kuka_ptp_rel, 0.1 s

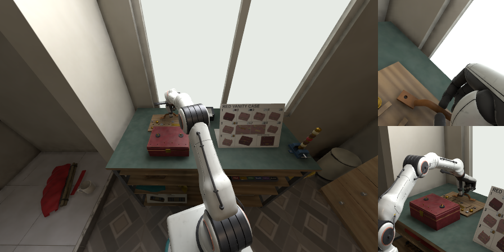R joints -1 51 61 -17 35 3, 899 24 42, 2 0 -100, 100 -9 2, 0, tips 24 50 155, 26 81 157, 9 62 97, -14 58 86, -31 57 78. Torso joints 496. Base. Camera 23 131 708, 70 -22 -68, -30 -95 0

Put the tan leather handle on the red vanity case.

PTP_REL {A1 -0.48, A2 -3.40, A3 4.48, A4 -1.87, A5 -1.01, A6 3.40}
GRIP(0.0)
